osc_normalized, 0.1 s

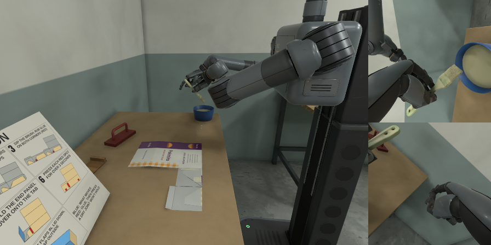R 514 -514 131, 18 2 -98, 97 16 18, 0, tips 35 77 95, 30 110 121, 6 40 65, -13 37 59. L 466 -348 166, 76 -15 -63, 18 98 0, 8, tips 16 -34 124, 25 -59 124, 6 -57 124, -14 -43 56. Base. Camera 358 841 440, 13 -92 -37, -99 -14 -1

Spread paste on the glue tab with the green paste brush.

[0.000, 0.000, 0.000, 0.000, 0.000, 0.000, 1.00, 0.000, 0.000, 0.000, 0.000, 0.000, 0.000, 0.000, 0.000, 0.000, 0.000, 0.000, 0.000, 0.000, 0.000, 0.000, 0.000, 0.000, 0.000, 1.00, 0.000, 0.000, 0.000, 0.000, 0.000, 0.000, 0.000, 0.000, 0.000, 0.000, 0.000, 0.000, 0.000, 0.000, 0.000]
